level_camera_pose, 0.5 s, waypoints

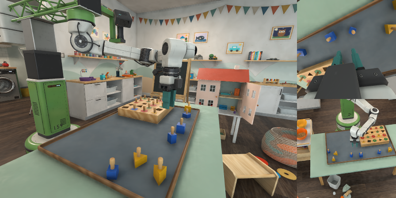R 91 159 546, -1 100 0, -62 0 -78, 32. Base. Camera 1050, 1 24 97, 100 -3 0
R523540387499600500438500422032 B500500500

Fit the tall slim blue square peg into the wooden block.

R526547372500600500430500428032
